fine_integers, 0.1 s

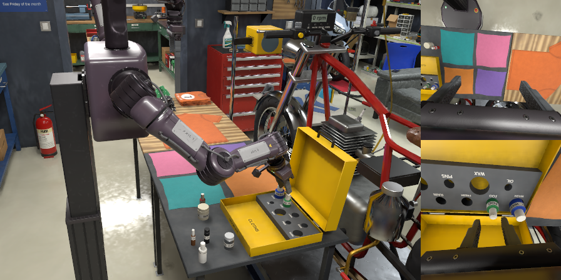R 643 -118 124, 41 7 -91, -18 98 0, 38. L 328 409 555, 0 0 -100, 0 100 0, 110. Base. Camera -23 -1205 897, 28 86 -42, 95 -30 2
64324,-11786,12398,-2416,26985,498,3781,32817,40851,55527,4,-31385,49,11000,0,0,0

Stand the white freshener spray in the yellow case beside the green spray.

60281,-13530,12841,-2276,27020,531,3781,32721,40763,55569,0,-31387,50,11000,-4,-11,1
